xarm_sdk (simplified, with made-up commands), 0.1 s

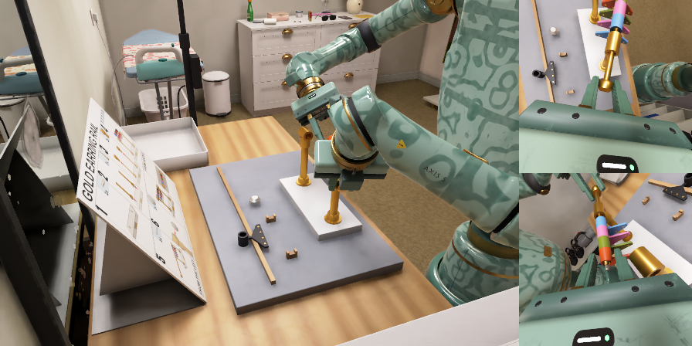R 327 -219 1015, 6 87 -49, 80 -34 -51, 31. L 402 -41 1015, -23 -52 -82, -91 41 0, 24. Base. Camera 732 465 1387, -28 -81 -51, -94 34 -2
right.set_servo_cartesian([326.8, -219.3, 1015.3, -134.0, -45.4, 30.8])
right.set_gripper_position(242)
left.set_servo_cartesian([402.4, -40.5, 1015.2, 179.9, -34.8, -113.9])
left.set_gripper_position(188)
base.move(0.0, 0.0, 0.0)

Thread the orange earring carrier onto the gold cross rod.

right.set_servo_cartesian([326.7, -219.4, 1015.4, -134.0, -45.4, 30.8])
right.set_gripper_position(262)
left.set_servo_cartesian([402.3, -40.5, 1015.4, 179.9, -35.0, -113.9])
left.set_gripper_position(113)
base.move(0.1, 0.2, 0.0)
